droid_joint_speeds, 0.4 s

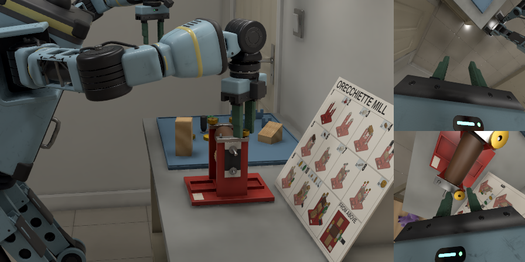R joints 122 62 -86 81 -89 101 -116, 536 -462 169, 0 0 -100, 71 71 0, 34. L joints 148 77 -96 115 -72 110 -22, 384 401 253, 0 0 -100, -89 -45 -1, 47. Torso joints 421. Base. Camera 279 -1715 543, 12 95 -28, 99 -12 -1

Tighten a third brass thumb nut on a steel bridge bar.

[0.02, 0.00, -0.03, -0.01, 0.02, -0.02, -1.15, 1.00, 0.00, 0.00, 0.00, 0.00, 0.00, 0.00, 0.00, 0.57, 0.000, 0.000, 0.000, 0.000]
